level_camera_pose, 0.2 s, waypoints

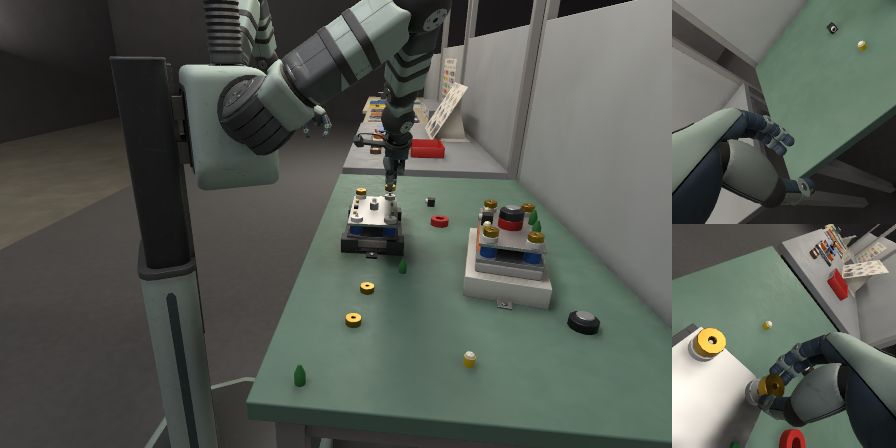R 137 294 1006, 0 100 0, 19 0 98, 19, tips 12 23 104, 20 54 105, 5 55 105, -8 36 47. L -63 232 1373, 1 100 0, -100 1 -3, 37, tips 12 -15 105, 20 -64 105, 5 -64 105, -8 -34 55. Base. Camera 1248, 0 37 93, 100 -1 0
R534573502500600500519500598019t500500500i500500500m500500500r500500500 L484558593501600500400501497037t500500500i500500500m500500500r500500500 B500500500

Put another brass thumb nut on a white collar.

R534575502500600500519500598004t501512497i499495499m500495498 Lr500500499
